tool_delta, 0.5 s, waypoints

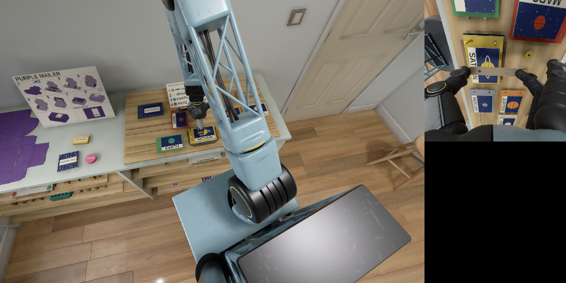R -71 839 585, 0 100 1, -19 -1 98, 97, tips 0 -66 176, 30 111 168, 0 55 178, -30 111 167. Camera 940, 0 87 49, 100 0 0

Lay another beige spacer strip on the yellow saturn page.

R544470494501500500485t500504500i500500500m500494500r500500500
